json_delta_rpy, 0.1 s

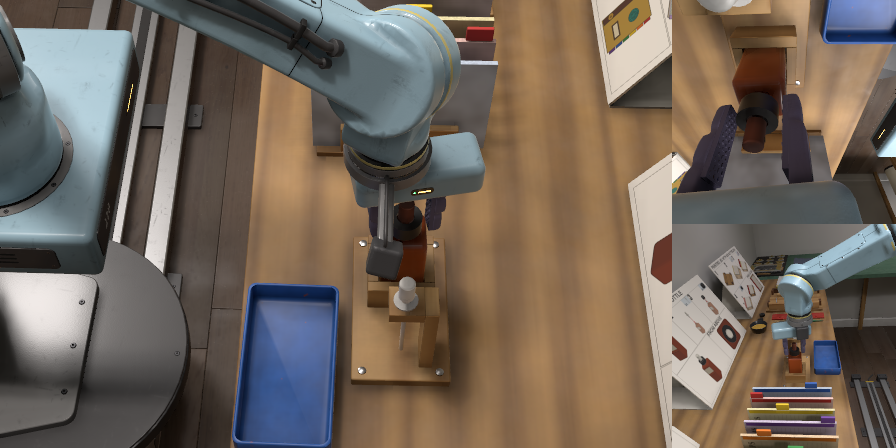R 499 -215 117, 0 0 -100, -98 -20 0, 38. Camera 478 -727 866, -2 56 -83, 100 3 0

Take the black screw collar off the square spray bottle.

{"arm": {"position": {"x": 0.8, "y": 3.3, "z": -0.2}, "rotation": {"roll": 0.0, "pitch": 0.0, "yaw": -11.3}}}
